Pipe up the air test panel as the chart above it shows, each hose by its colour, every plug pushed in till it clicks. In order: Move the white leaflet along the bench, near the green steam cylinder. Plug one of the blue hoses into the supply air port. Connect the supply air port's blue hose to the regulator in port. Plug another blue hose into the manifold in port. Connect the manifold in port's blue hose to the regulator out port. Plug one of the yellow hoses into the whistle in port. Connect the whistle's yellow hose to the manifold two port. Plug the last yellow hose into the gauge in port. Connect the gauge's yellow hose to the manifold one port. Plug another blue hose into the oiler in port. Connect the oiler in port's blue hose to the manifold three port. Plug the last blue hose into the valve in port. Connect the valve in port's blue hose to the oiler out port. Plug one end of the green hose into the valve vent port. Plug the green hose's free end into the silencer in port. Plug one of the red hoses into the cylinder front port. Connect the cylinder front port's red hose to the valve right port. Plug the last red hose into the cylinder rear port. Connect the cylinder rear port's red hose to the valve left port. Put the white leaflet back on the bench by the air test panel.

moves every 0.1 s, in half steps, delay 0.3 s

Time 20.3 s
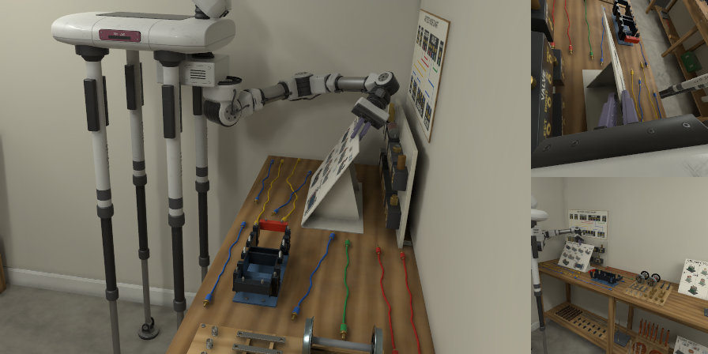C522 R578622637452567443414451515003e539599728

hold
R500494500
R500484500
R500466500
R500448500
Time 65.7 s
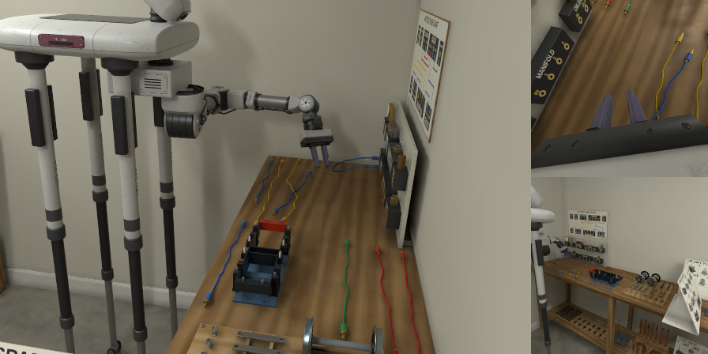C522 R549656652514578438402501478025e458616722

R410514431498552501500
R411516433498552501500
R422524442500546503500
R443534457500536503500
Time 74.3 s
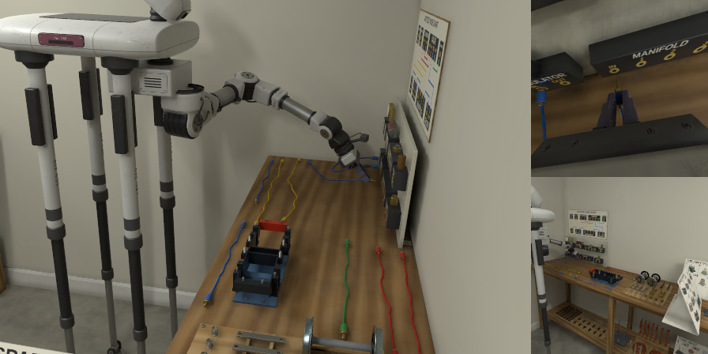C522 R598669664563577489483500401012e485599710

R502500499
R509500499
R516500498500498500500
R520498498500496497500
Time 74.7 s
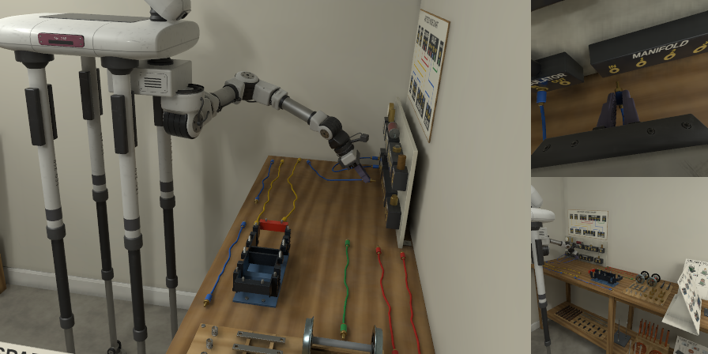C522 R598669664563577489483500401012e485599710

R522498497
R519498496
R520500498
R520500498
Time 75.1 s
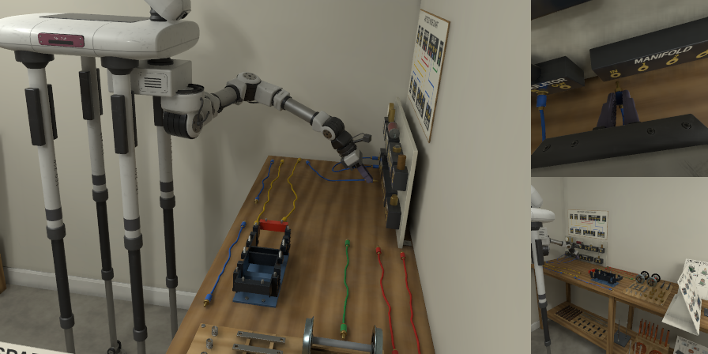C522 R602669664564576490485500401012e488600708

R522500497e518500487
R524500495e520500486
R524500495e516502488
R522500497
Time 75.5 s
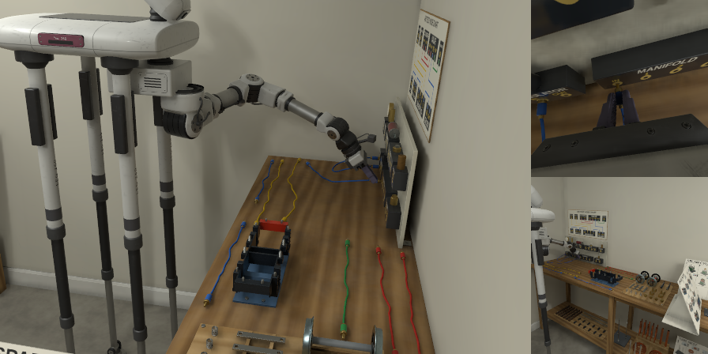C522 R606669663564576490485500401012e491600706

hold
R509500499
R504500499
R500500500
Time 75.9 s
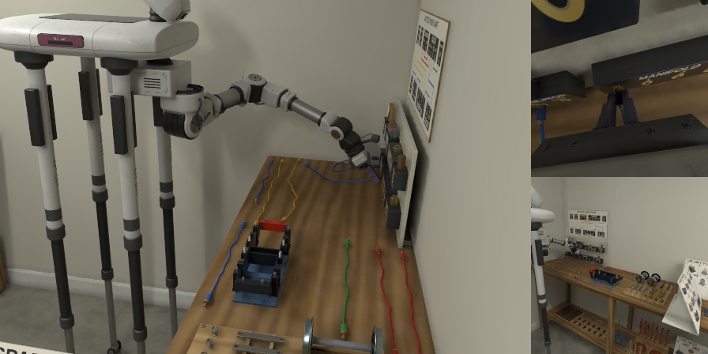C522 R607669663563577491485500401012e493600705

R498500501
R497500500
hold
hold
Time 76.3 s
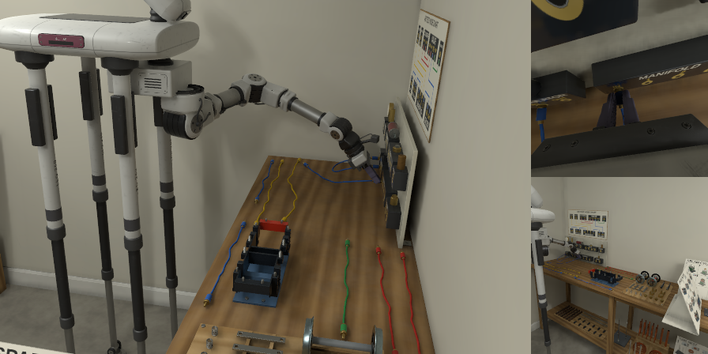C522 R607669663564576491485500401012e492600706

hold
hold
hold
hold
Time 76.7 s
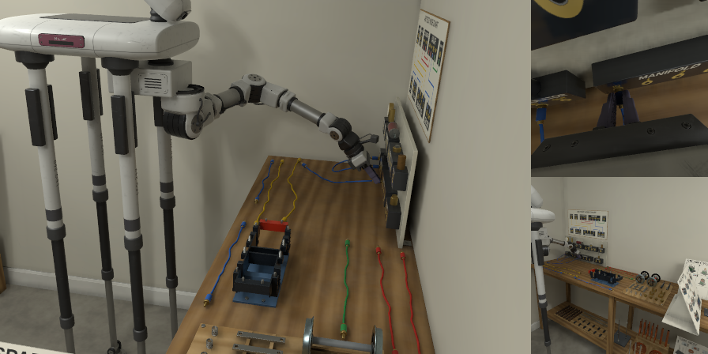C522 R607669663564576491485500401012e492600706

hold
hold
hold
hold
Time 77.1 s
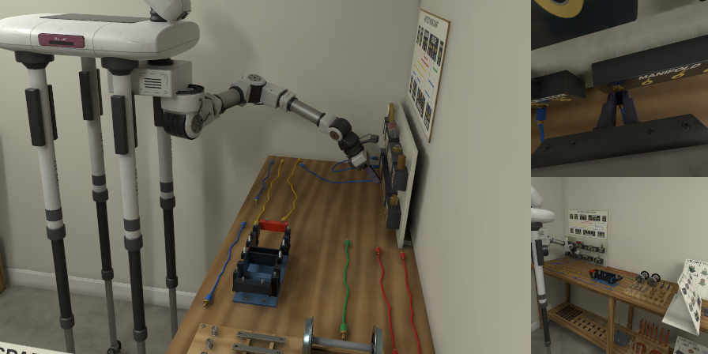C522 R607669663564576491485500401012e492600706

hold
hold
hold
hold
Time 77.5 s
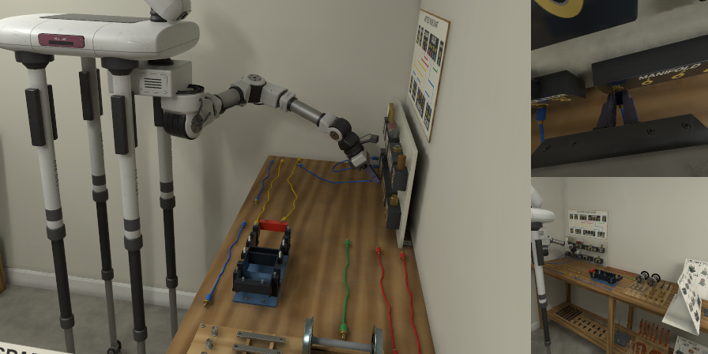C522 R607669663564576491485500401012e492600706

hold
hold
hold
hold
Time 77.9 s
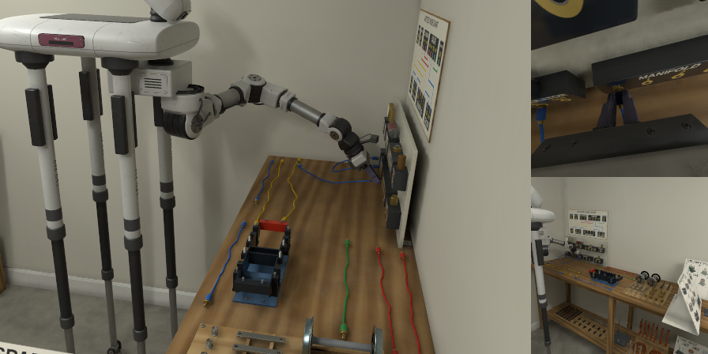C522 R607669663564576491485500401012e492600706

R496500501500500500513
hold
hold
hold
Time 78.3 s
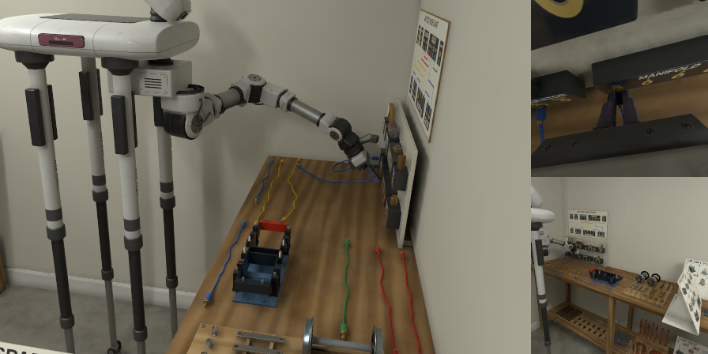C522 R607669663565576491485500401012e492600706

hold
hold
R500500500
R496492501
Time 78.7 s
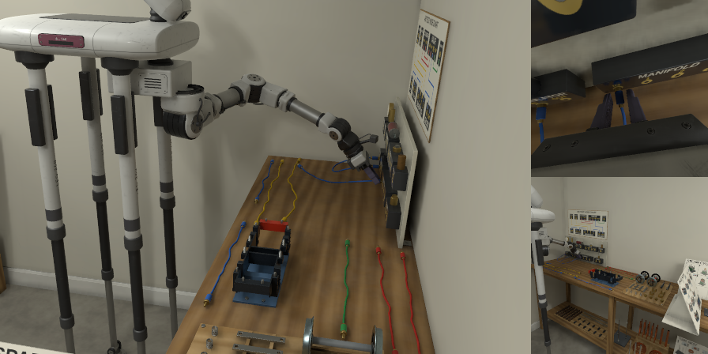C522 R607669663565576491485500401025e491600706

R487480502
R476466505
R469456507500496500500
R464458518498486501500
R461470532498470501500
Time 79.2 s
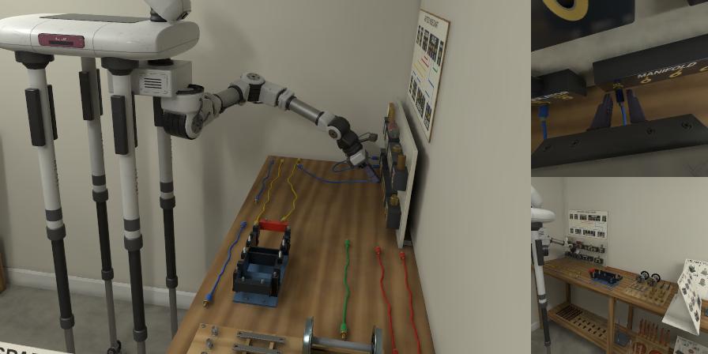C522 R605666663565576491485500401025e489597708

R460480543500456500500
R459486549500450500500
R458488552500448500500e484470499
R456490553500446500500e492474496
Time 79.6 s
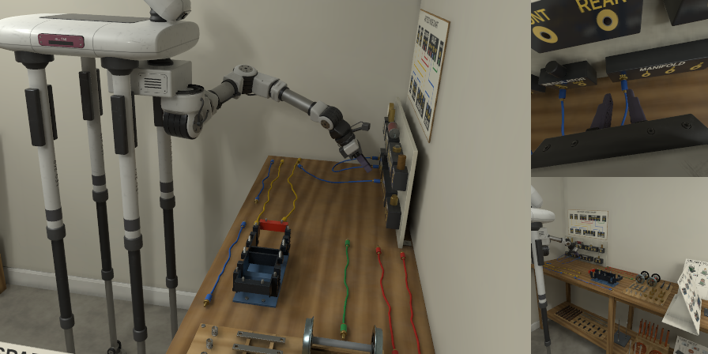C522 R597658668565576500501500400025e482590710

R456492553501446502500e493482497
R455496551501446502500e496512505
R455496551500446500500e499524508
R453498551500444500500e501510504
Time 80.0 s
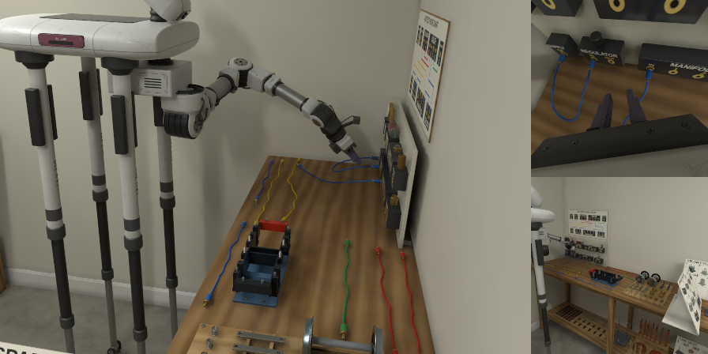C522 R587656679560576525539500408025e479586710

R453500551500444500500e503496498
R451502549500446500500
R451504549498446501500
R451506549500446503500
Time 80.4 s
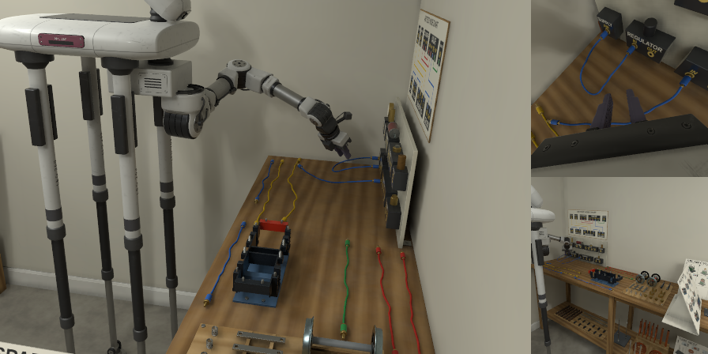C522 R577655691545576547573500431025e478588711

R450508547501446502500
R449508546500446500500
R449510546500446500500
R449512546500446500500e505496497
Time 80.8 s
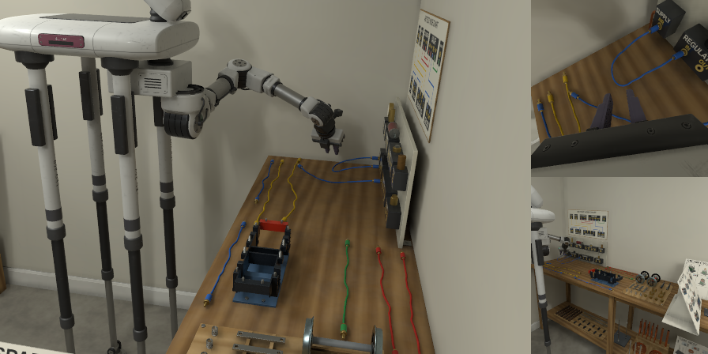C522 R566656701523576560594500465025e479588711

R451514542500446500500e505496497
R451514542500446500500
R458522534501454502500
R468534525501468502500
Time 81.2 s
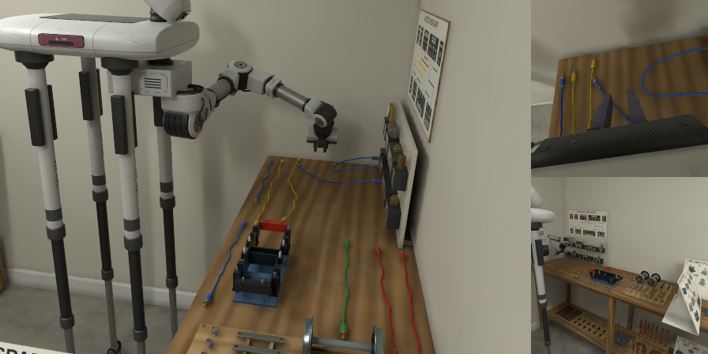C522 R555658711497576564600499505025e479589711

R484538512500482500500
R495534506
R498524501
R500512500
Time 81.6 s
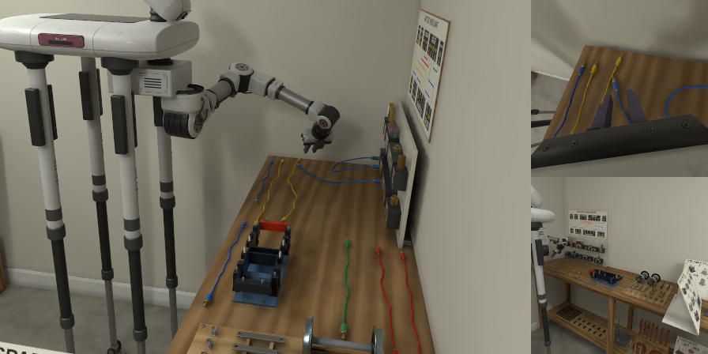C522 R547664717478576561594500534025e480594712

hold
hold
R500502503
R492516516498498501500
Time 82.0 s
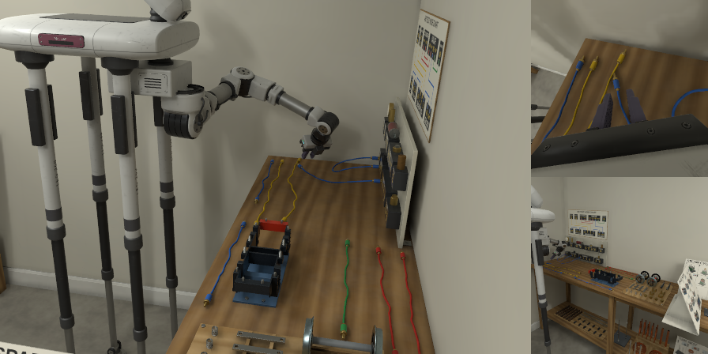C522 R547668718477576560593499536025e481595712

R482532530498496501500
R476546539500496500500
R476550542500496500500
R481546533
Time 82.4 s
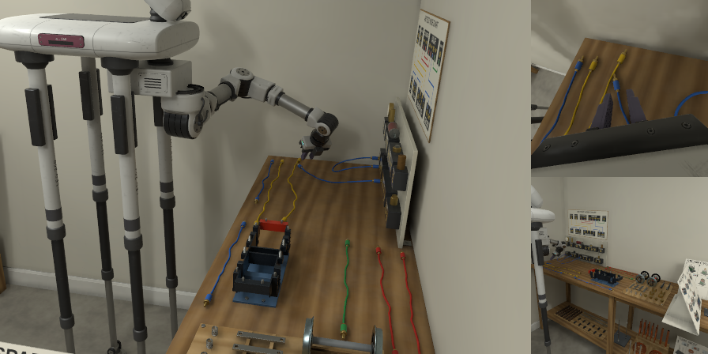C522 R545672721476577560593500537025e479597713

R490538517
R497524507500500500500
R500516503
R500510500500500500475
